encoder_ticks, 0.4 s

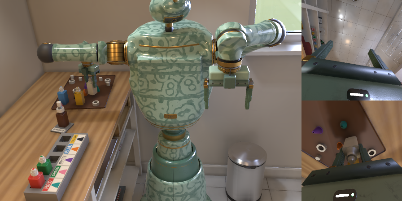R joints 118 76 85 127 -58 -89 -156, -161 -468 960, 1 -1 -100, 38 93 -1, 41. L joints 131 29 -108 71 162 -124 83, 534 207 1240, 0 0 -100, 0 100 0, 110. Torso joints 352. Base. Camera 1401 111 1746, -86 -14 -49, -12 99 -6
3395,2913,3013,3491,1389,1041,274,41,3534,2375,820,2853,3887,636,2992,110,352,0,0,2048

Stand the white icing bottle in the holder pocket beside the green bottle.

3356,2825,2866,3511,1337,856,416,38,3533,2374,820,2851,3887,636,2992,110,352,0,0,2048
